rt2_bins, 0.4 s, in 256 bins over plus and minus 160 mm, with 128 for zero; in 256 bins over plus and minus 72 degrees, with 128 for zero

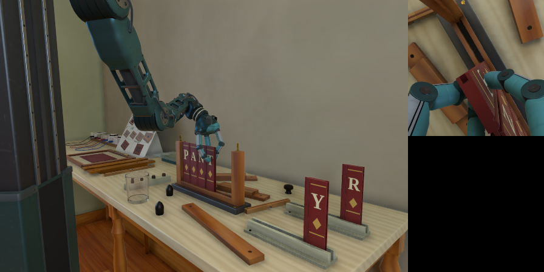R 336 344 155, 16 -31 -94, -90 35 -27, 4, tips 0 -6 149, 16 9 152, -5 3 151. Base. Camera 292 -654 364, 1 99 -13, 100 -2 -2

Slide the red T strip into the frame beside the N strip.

0 127 129 128 127 127 128 201 128 126 129 130 129 130 126 129 130 128 128 128
